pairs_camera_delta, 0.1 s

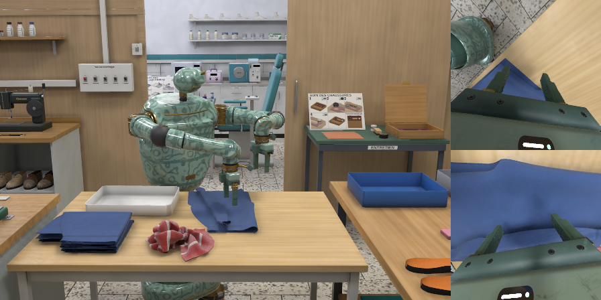R 21 205 1933, 1 98 21, 31 20 -93, 100. L 165 83 2106, 0 98 22, 58 18 -79, 65. Base. Camera 1490, -1 -97 -23

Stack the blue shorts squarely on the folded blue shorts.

R: position x=+1 y=+2 z=+6 rotation rx=+0.3 ry=+1.5 rz=+0.1 | L: position x=+9 y=+1 z=+0 rotation rx=+0.1 ry=+1.5 rz=+0.4 | base forward=+0 left=+0 turn_left=+0.0
